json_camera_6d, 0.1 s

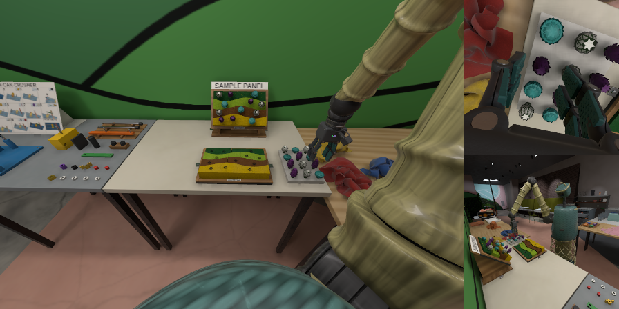R 374 2 664, 0 76 65, -100 -2 1, 54. Base. Head -28 41. Camera 535, 0 -76 -66
{"arm": {"position": [0.374, 0.002, 0.664], "rotation": [-0.020, 0.655, -0.756, -1.000, -0.015, 0.013], "gripper": 0.054}, "base": [0.000, 0.000, 0.000], "head": [-0.488, 0.714]}

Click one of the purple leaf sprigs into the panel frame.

{"arm": {"position": [0.374, 0.008, 0.668], "rotation": [-0.020, 0.654, -0.756, -1.000, -0.016, 0.012], "gripper": 0.035}, "base": [0.000, 0.000, 0.000], "head": [-0.487, 0.714]}
